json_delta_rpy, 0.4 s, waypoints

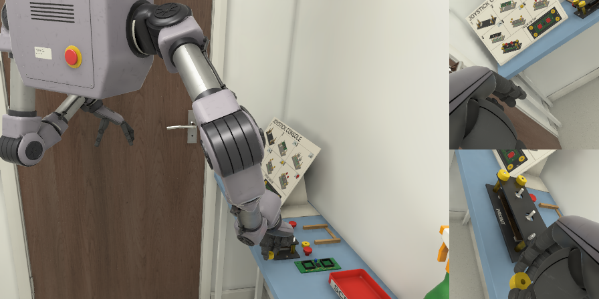R 171 -462 860, 0 0 -100, 99 -15 0, 17, tips 15 31 124, 22 63 125, 5 63 125, -12 43 56, -28 41 51. L 320 189 1018, 0 0 -100, -70 72 0, 96, tips 15 12 123, 26 -105 124, 5 -106 125, -16 -106 122, -40 -102 103. Base. Camera -721 -684 1484, 87 37 -34, 41 -91 6

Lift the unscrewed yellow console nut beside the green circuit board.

{"right": {"position": {"x": 1.6, "y": -36.9, "z": -18.7}, "rotation": {"roll": 0.0, "pitch": -0.2, "yaw": -30.0}, "grip": 0.02, "thumb": {"thumb_x": 1.4, "thumb_y": 15.9, "thumb_z": -5.5}, "index": {"index_x": -0.5, "index_y": -8.0, "index_z": -2.5}, "middle": {"middle_x": 0.0, "middle_y": -7.0, "middle_z": -2.5}, "ring": {"ring_x": 0.1, "ring_y": 0.1, "ring_z": 0.0}, "little": {"little_x": 0.2, "little_y": 0.1, "little_z": 0.0}}, "left": {"position": {"x": 0.1, "y": 0.5, "z": 0.2}}}
